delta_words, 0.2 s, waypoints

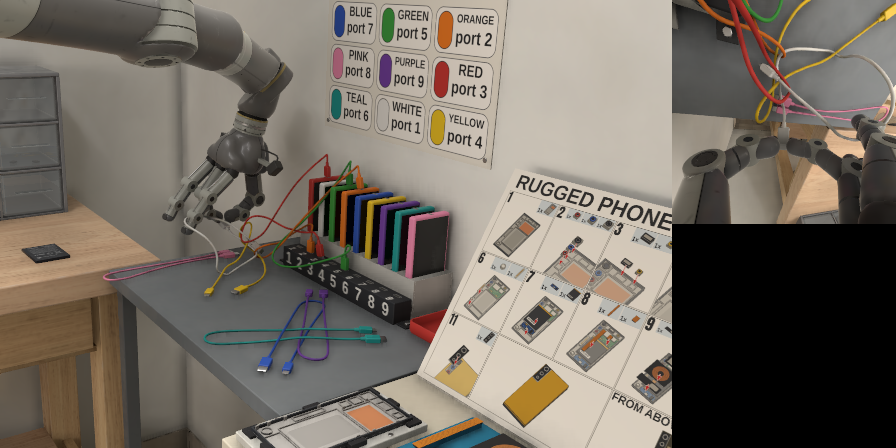R -198 410 1367, -27 96 -3, -68 -21 -70, 7, tips 0 -17 159, 30 96 176, 0 13 161, -30 97 175. Base. Camera 473, 1 29 96, 100 -4 0

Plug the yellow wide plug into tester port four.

R left 10 up 10 near 5 close 7t500505498i500501500m500493497r500500500 B500500500
